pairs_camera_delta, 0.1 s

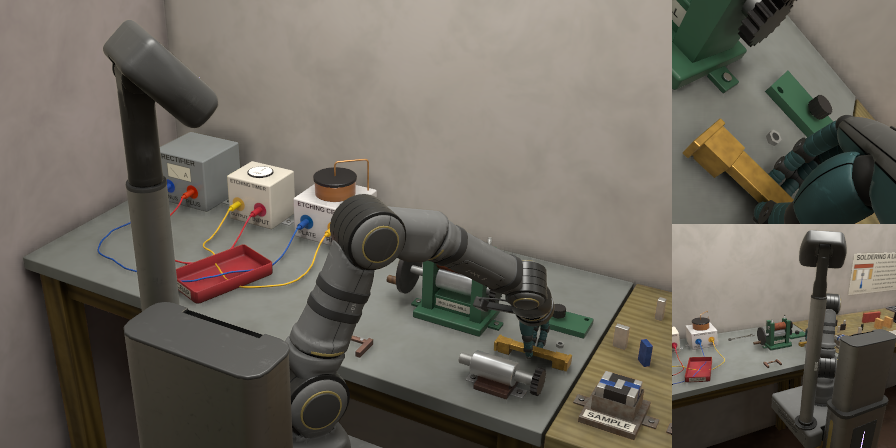R 345 219 1638, 1 89 45, 51 -39 76, 12, tips 13 27 104, 18 51 105, 4 52 105. Base. Camera 961, -1 -89 -45

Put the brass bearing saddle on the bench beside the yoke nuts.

position x=+0 y=+0 z=+0 grip=+4 thumb thumb_x=+0 thumb_y=-2 thumb_z=+0 index index_x=+0 index_y=+3 index_z=+0 middle middle_x=+0 middle_y=+3 middle_z=+0 | base forward=+0 left=+0 turn_left=+0.0
